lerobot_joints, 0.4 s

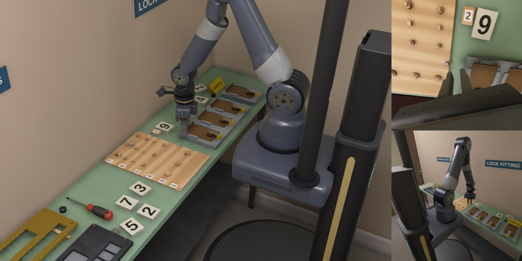R joints -5 40 112 -1 28 -18, 398 26 52, -1 -1 -100, 39 -92 0, 18. Torso joints 473. Base. Camera -260 1253 1008, 37 -74 -57, -89 -46 2
{"j1.pos": -4.5, "j2.pos": 40.1, "j3.pos": 112.3, "j4.pos": -0.6, "j5.pos": 28.0, "j6.pos": -18.1, "grip.pos": 16, "t1.pos": 473.0, "forward.pos": 0.0, "left.pos": 0.0, "turn_left.pos": 0.0}

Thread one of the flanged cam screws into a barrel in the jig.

{"j1.pos": -8.5, "j2.pos": 44.0, "j3.pos": 109.7, "j4.pos": 0.5, "j5.pos": 26.9, "j6.pos": -20.2, "grip.pos": 16, "t1.pos": 473.1, "forward.pos": 0.0, "left.pos": 0.1, "turn_left.pos": 0.0}
